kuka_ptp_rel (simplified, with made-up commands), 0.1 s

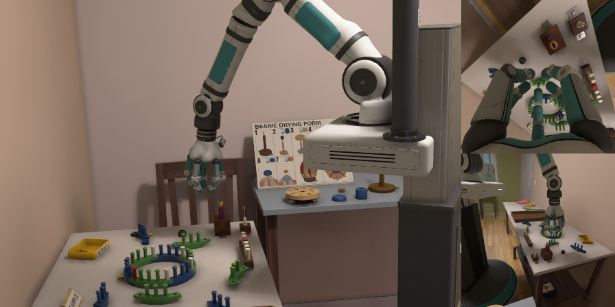R joints 3 39 111 1 23 -129, 580 -29 853, 13 0 -99, -56 82 -7, 29, tips 0 -22 146, 22 -7 147, 13 19 146, -13 18 146, -22 -7 147. Torso joints 714. Base. Camera -321 1466 1339, 46 -86 -22, -88 -46 -5

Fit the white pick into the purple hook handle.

PTP_REL {A1 2.08, A2 -0.81, A3 1.86, A4 -0.26, A5 0.08, A6 1.86}
GRIP(29.2)
